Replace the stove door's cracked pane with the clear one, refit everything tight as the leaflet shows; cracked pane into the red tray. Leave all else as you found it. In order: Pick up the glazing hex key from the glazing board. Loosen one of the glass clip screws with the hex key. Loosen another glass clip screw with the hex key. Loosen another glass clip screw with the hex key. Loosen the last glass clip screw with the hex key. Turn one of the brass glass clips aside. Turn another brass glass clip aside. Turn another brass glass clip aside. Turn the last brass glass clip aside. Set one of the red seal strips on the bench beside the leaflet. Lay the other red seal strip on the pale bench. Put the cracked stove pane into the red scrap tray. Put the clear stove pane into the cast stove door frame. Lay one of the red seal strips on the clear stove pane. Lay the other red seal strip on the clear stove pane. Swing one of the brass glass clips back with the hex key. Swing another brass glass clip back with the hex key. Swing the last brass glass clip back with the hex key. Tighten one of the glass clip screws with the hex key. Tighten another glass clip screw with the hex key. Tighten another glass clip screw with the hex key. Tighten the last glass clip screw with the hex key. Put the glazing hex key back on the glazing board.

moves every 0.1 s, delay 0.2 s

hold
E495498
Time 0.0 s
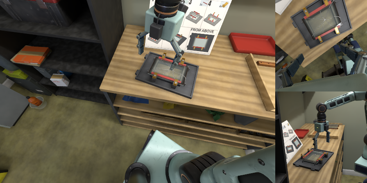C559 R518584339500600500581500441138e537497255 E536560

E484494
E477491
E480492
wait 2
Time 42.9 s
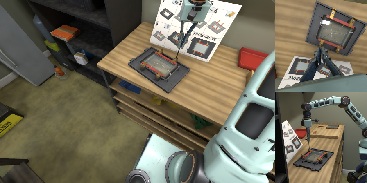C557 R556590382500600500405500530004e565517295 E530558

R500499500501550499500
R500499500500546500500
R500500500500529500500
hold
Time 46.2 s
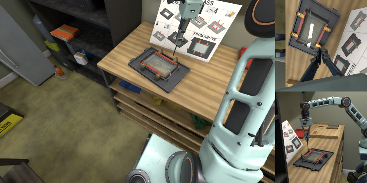C557 R551587386500600499524501597004e555517299 E530558

R494499507500553500500
R494500507500552500500
R494500506500552500500
R493500505501552500500
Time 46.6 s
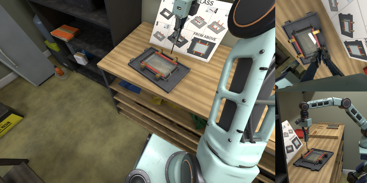C557 R549587389500600500585500552004e551519301 E530558

R494500506500552500500
R493500506500552499500
R493500507500552499500
R494500507500552500500
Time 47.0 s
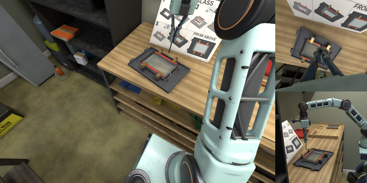C557 R546587392500600500597500476004e546521304 E530558

R494500506501552500500
R493500506501552500500
R493499506500553500500
R494500507500552500500
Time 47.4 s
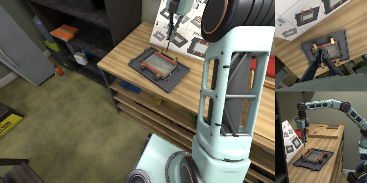C557 R543587394500600500552500415004e542523307 E530558

R494500507500552500500
R493500506500552499500
R493500507500552499500
R494500506500551500500
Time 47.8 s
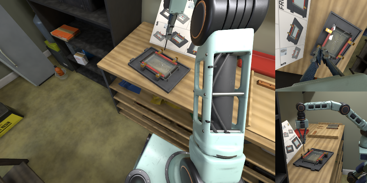C557 R540587397500600500476500403004e538527310 E530558

R494500506501553500500
R494500506501553500500
R493501506500548500500
R496504503500530500500
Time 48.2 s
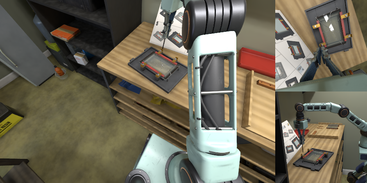C557 R538587400500600500415500447004e535531313 E530558

R499509501500512500500
hold
R500502500
hold
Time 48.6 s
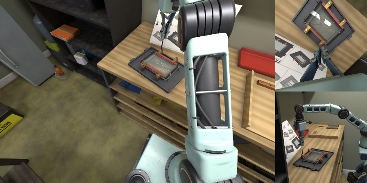C557 R537590401500600500404500473004e533532314 E530558

hold
R500503500
R501505499
R500506500
R500506500
